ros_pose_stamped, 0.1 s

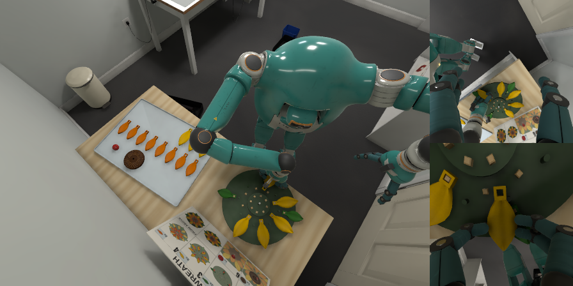R 362 -45 805, 0 0 -100, -47 -88 0, 40, tips 0 -28 130, 12 28 130, -12 29 130. L 359 223 1059, 0 1 -100, 93 36 0, 126, tips 0 75 145, 12 -74 147, -12 -74 147. Base. Camera 640 -198 1711, -40 -14 -90, -24 97 -5
right_pose: {position: {x: 0.3621, y: -0.0452, z: 0.8050}, orientation: {x: 0.970, y: -0.242, z: 0.001, w: 0.001}}
right_gripper: {position: 0.0397}
right_thumb: {thumb_x: 0.0000, thumb_y: -0.0285, thumb_z: 0.1296}
right_index: {index_x: 0.0115, index_y: 0.0278, index_z: 0.1305}
right_middle: {middle_x: -0.0115, middle_y: 0.0288, middle_z: 0.1302}
left_pose: {position: {x: 0.3586, y: 0.2234, z: 1.0586}, orientation: {x: -0.564, y: -0.826, z: -0.002, w: 0.004}}
left_gripper: {position: 0.1261}
left_thumb: {thumb_x: 0.0000, thumb_y: 0.0751, thumb_z: 0.1454}
left_index: {index_x: 0.0115, index_y: -0.0741, index_z: 0.1465}
left_middle: {middle_x: -0.0115, middle_y: -0.0741, middle_z: 0.1465}
base: {forward: 0.0000, left: 0.0000, turn_left: 0.000}

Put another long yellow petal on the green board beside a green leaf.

right_pose: {position: {x: 0.3639, y: -0.0421, z: 0.8050}, orientation: {x: 0.970, y: -0.242, z: -0.003, w: -0.001}}
right_gripper: {position: 0.0250}
right_thumb: {thumb_x: 0.0000, thumb_y: -0.0260, thumb_z: 0.1288}
right_index: {index_x: 0.0115, index_y: 0.0261, index_z: 0.1299}
right_middle: {middle_x: -0.0115, middle_y: 0.0266, middle_z: 0.1296}
